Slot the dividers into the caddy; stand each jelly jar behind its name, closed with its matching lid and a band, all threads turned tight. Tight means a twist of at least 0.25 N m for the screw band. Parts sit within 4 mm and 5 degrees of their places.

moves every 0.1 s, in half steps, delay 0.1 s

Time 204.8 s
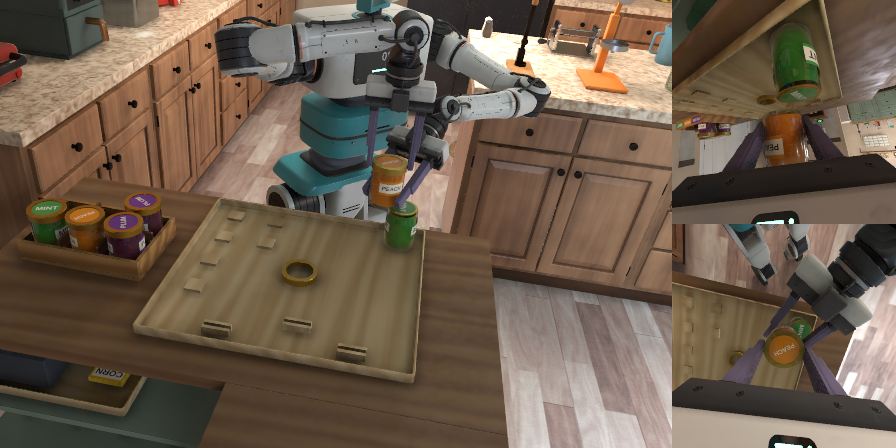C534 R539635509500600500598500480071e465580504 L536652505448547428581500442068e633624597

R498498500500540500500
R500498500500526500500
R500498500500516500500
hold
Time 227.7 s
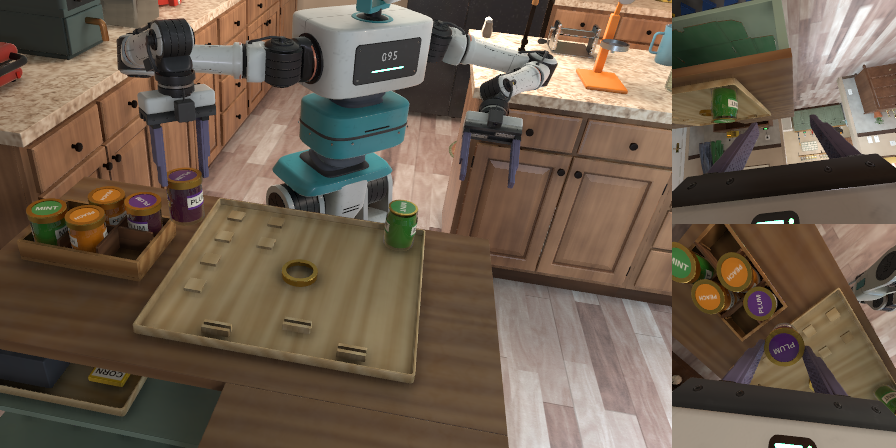C534 R438640493502600496583501556071e403602555 L596649527483547413598500481095e652621647

R437462442e513452473
R417476436502500502500e516448475
R412492451503500504500e513450492
R419508470e509454504
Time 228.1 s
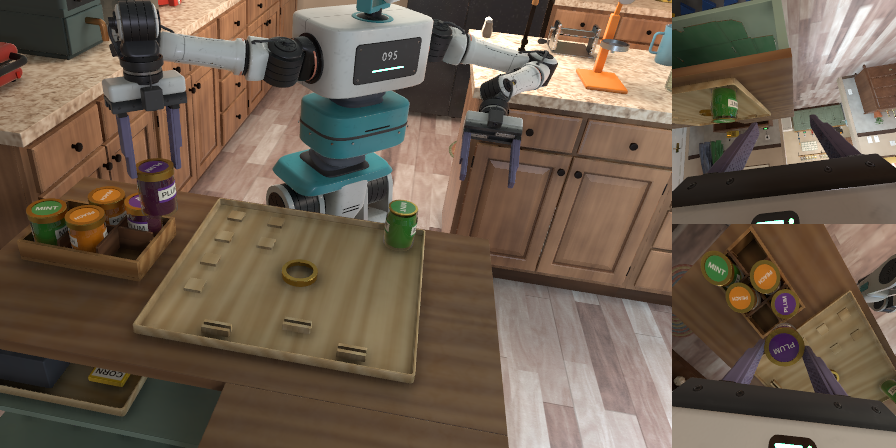C534 R423633481502600500583499556071e406591550 L596649527483547413598500481095e652621647

R443526486e505460515
R471542495e502474512
R488546500500500502500
R496542501
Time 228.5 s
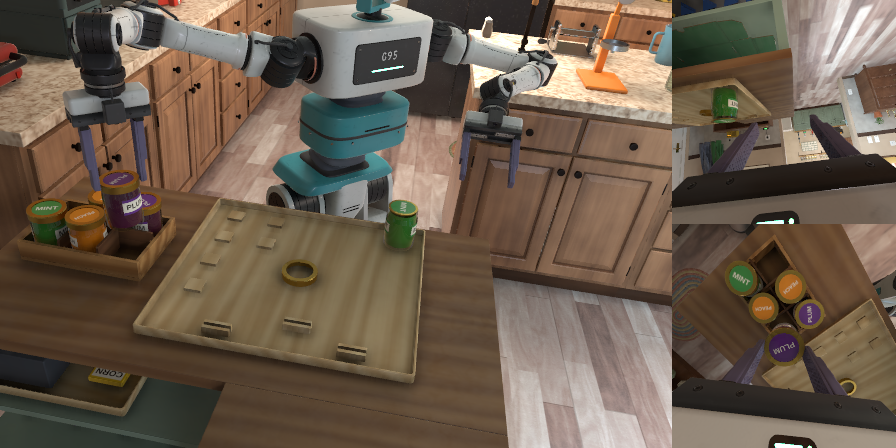C534 R412641478501600500583500556071e407586552 L596649527483547413598500481095e652621647

R500540500
R500538502
R500536502
R500536502
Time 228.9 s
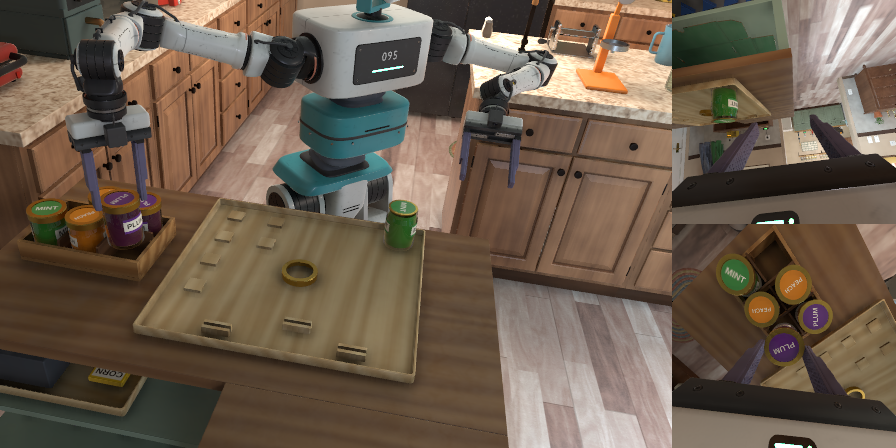C534 R412651478500600500582500557071e406587553 L596649527483547413598500481095e652621647

R500536502
R500534500
R500526500
R500518500
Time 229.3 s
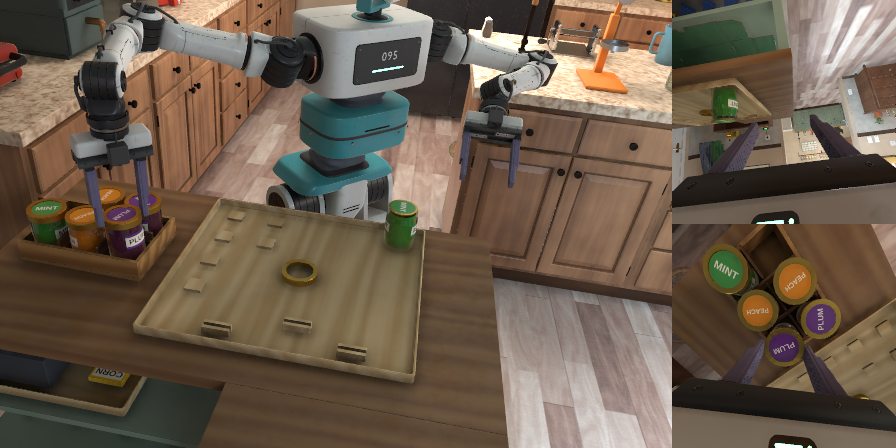C534 R412659478500600500583500556071e406588553 L596649527483547413598500481095e652621647

R500510502
R500504502
R500502502
hold
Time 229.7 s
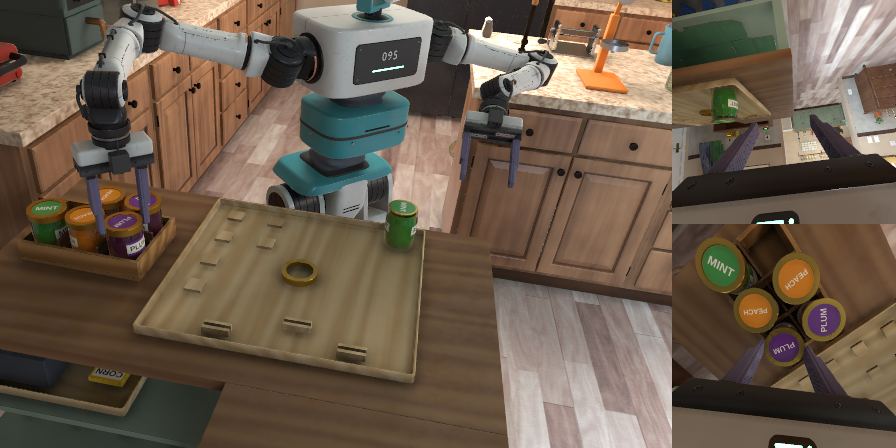C534 R412661478500600499583500557071e406589553 L596649527483547413598500481095e652621647

hold
R500504500502500500510
R500502500502500500508
hold
hold
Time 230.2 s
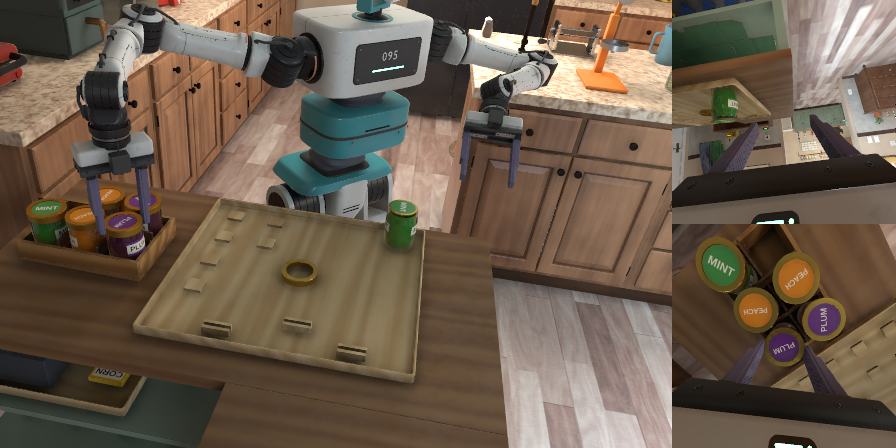C534 R412662478500600500582500557079e406589553 L596649527483547413598500481095e652621647

hold
hold
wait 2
R500480500
R506464501498496500505
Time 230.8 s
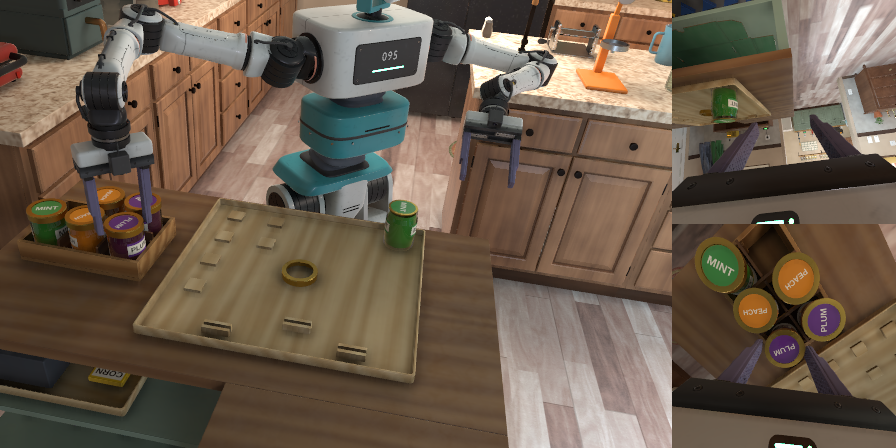C534 R412660478500600500582500557079e406589553 L596649527483547413598500481095e652621647

R527470501500480500500
R555488500500460500500
R583510499500438500500
R604522500500424500500
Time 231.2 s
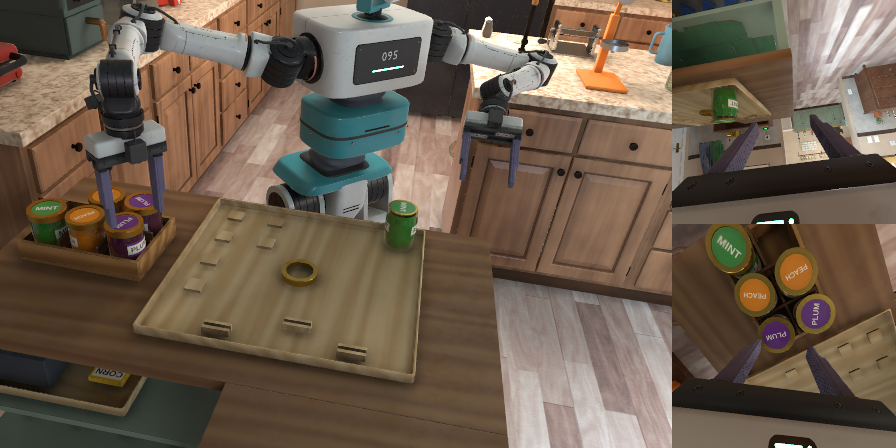C534 R423657478500600500562500578084e406589551 L596649527483547413598500481095e652621647

R611526498500418500500
R613526498500416500500
R612528500500416500500
R612528500500418500500
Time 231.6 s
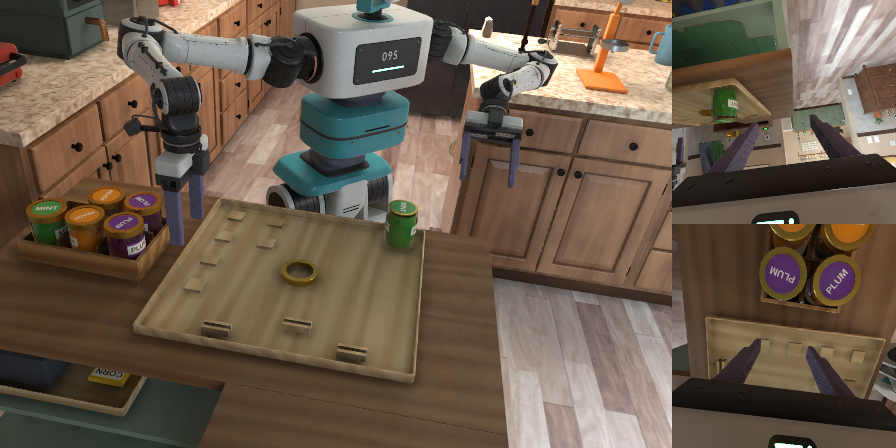C534 R449663478499600500502500600084e409595541 L596649527483547413598500481095e652621647

R612528500502418498500
R611528498502418498500
R611526498500418500500
R612526500500418500500
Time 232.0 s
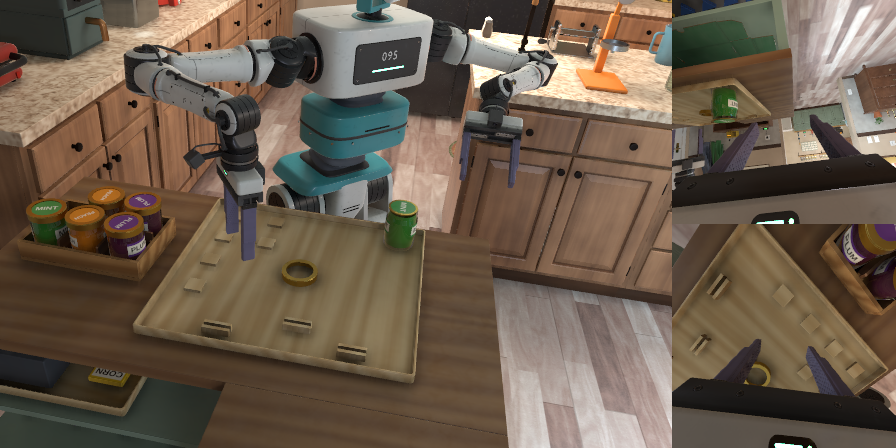C534 R474669477499600500441499581084e417606526 L596649527483547413598500481095e652621647

R608526499500422498500
R597524499500428498500
R571518499498446500500
R545510500498468500500e531514478
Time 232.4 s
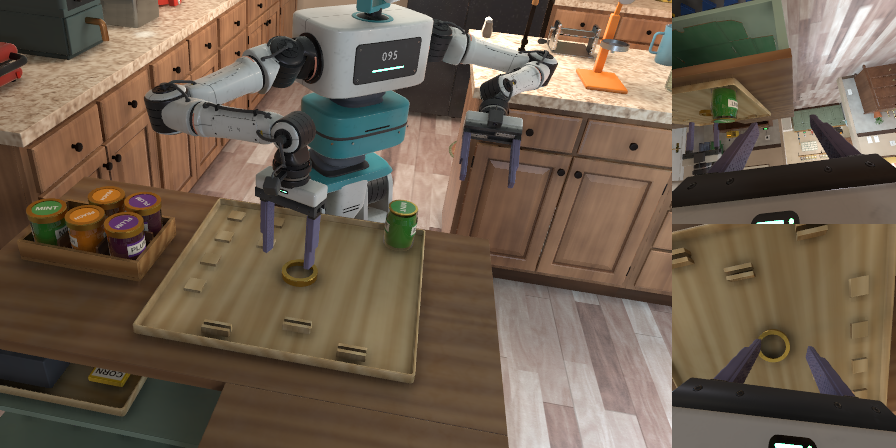C534 R494674477499600500408499540084e431618514 L596649527483547413598500481095e652621647

R520504500500486498500
R506500499500496498500
hold
hold
R500520498
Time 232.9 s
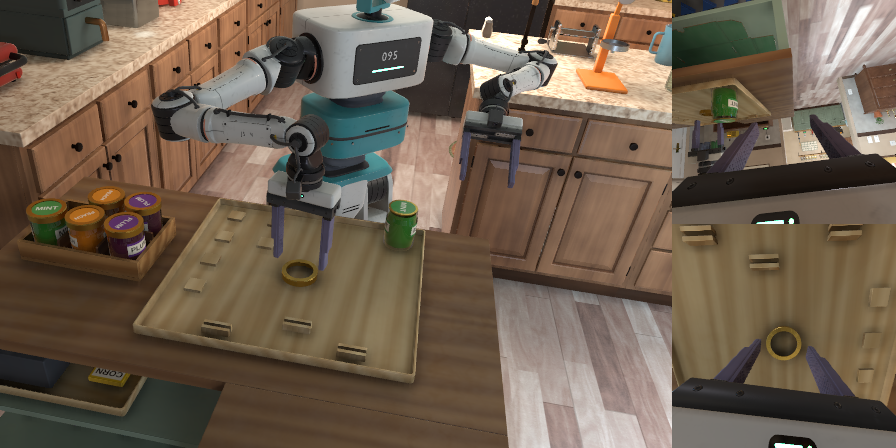C534 R497675477500600500406500533084e432618513 L596649527483547413598500481095e652621647

R499540496
R500538498
R500524500500500500479
R500514500
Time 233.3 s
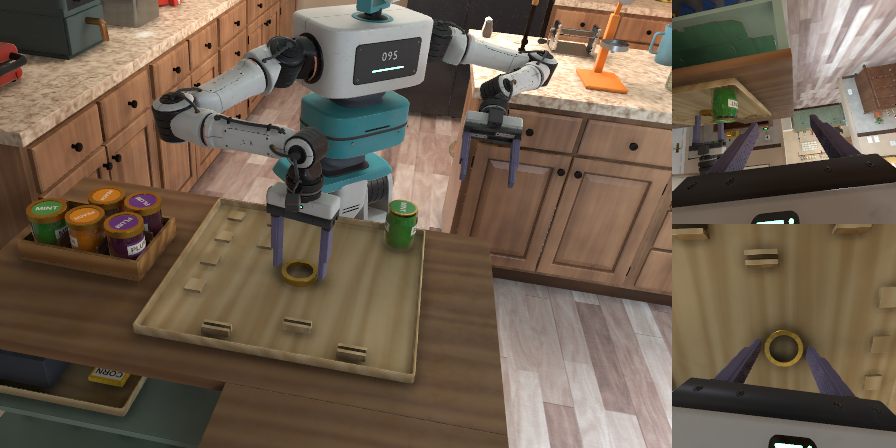C534 R497681476500600500406500534084e432620514 L596649527483547413598500481095e652621647

R500506500
R500502500
hold
hold
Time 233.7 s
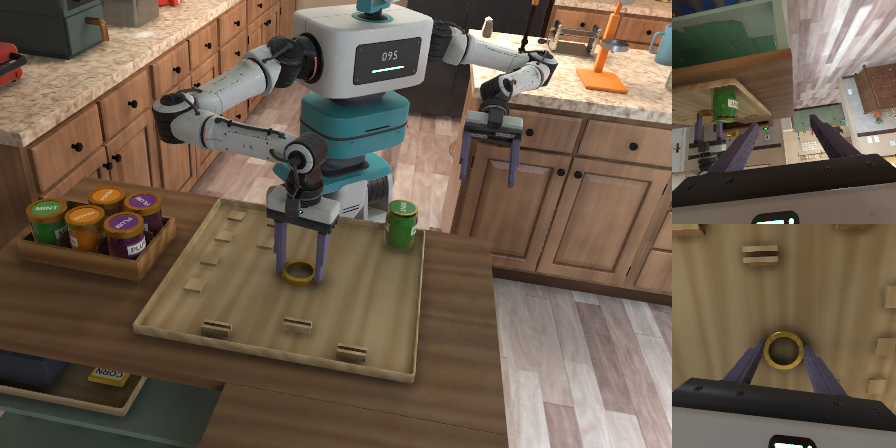C534 R497683476500600500406500534071e432620514 L596649527483547413598500481095e652621647

hold
R500500500500500500490
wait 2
R500480502
R505460505500494500500
R528450519500474500500
R555448535500452500500
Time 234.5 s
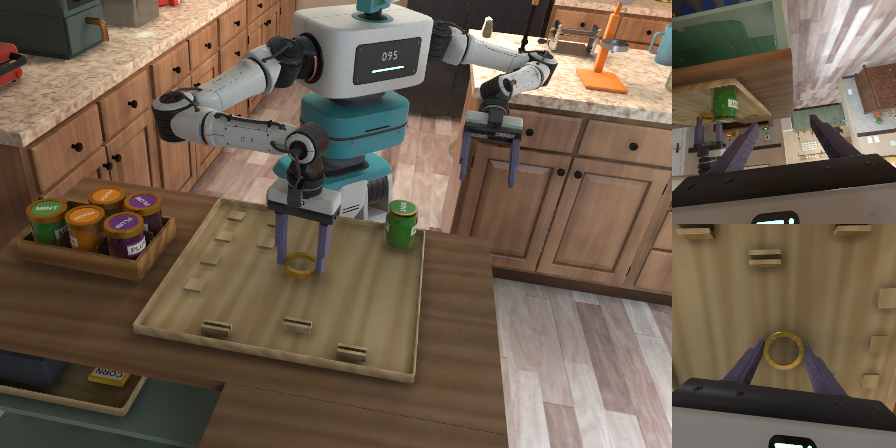C534 R500675478500600500403500525071e434619513 L596649527483547413598500481095e652621647

R574450550500434500500
R586452560502422500500e567504464
R590454561502418502500e574482460
R590454561500418500500e577462464
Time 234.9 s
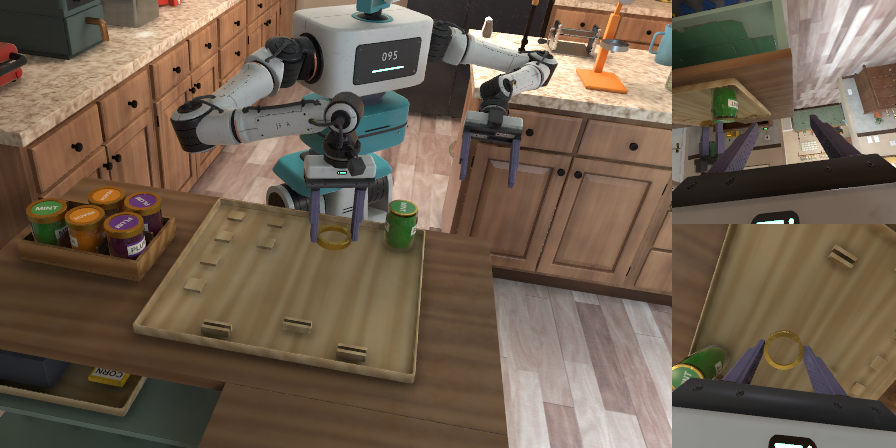C534 R518665491500600500405500468071e448619504 L596649527483547413598500481095e652621647

R591454563500418498500e576446470
R589456563502418500500e579438474
R588456561502420500500e582436481 Le500504498
R585458556502424498500e581450490
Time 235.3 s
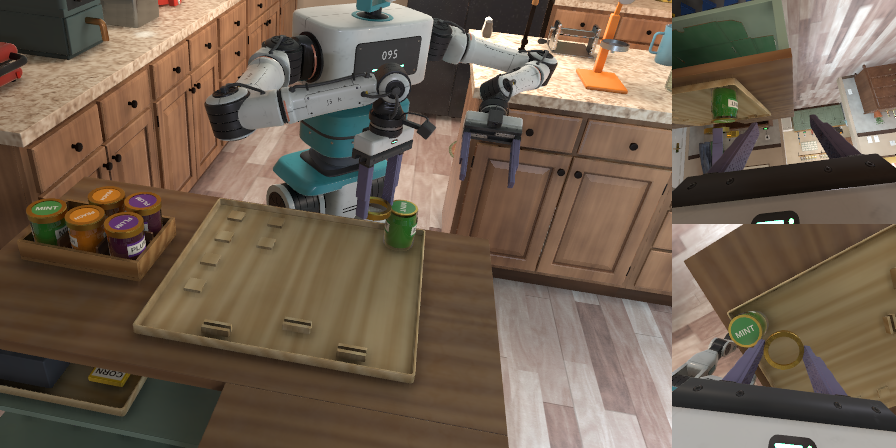C534 R538654504499600500443499418071e466606499 L596650527483547413598500481095e652621647

R567476547502438498500
R547500534500456500500
R526520518500476498500
R509530504
